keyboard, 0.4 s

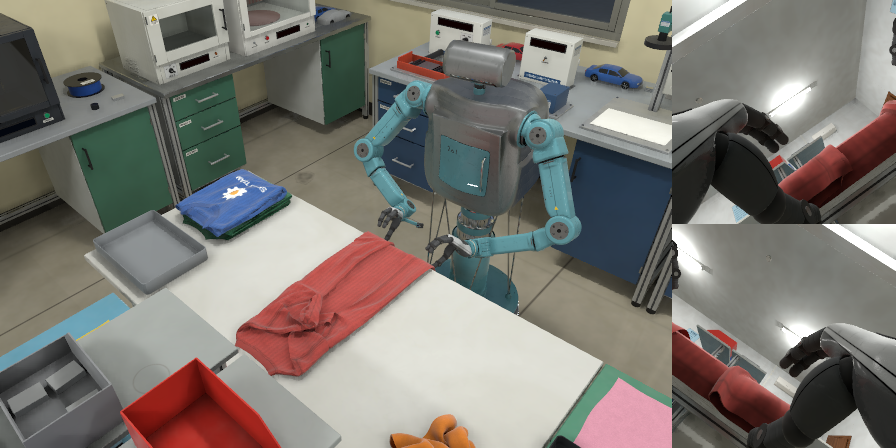R 119 1203 1541, -47 27 -84, -13 -96 -24, 74, tips 15 3 124, 21 91 126, 4 92 126. L 266 1202 1399, -83 27 -49, 23 96 14, 73, tips 15 -3 124, 21 -91 125, 4 -91 125. Base. Camera 1204, -3 60 80, 100 4 0

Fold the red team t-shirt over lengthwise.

R> a13 s13 k7 j4 L> a13 s14 k4 j7
